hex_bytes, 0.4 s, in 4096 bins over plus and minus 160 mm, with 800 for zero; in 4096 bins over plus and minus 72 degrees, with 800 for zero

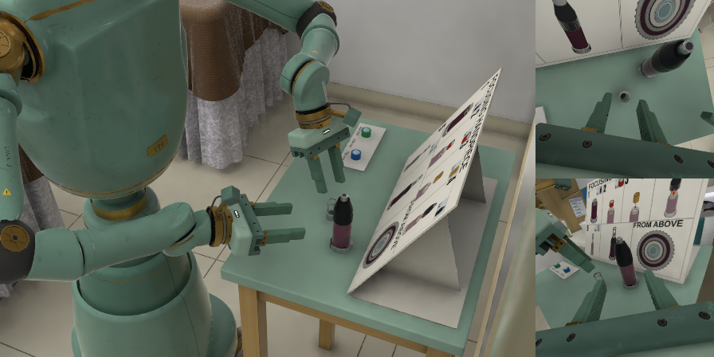R 24 826 880, 93 22 30, 31 0 -95, 58. L 102 836 1000, 23 93 -30, -76 -2 -65, 38. Base. Camera 922, -1 64 77, 100 2 0

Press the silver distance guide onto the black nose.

80080080080080080079E7E97F087E7FF8087F4A79800800800
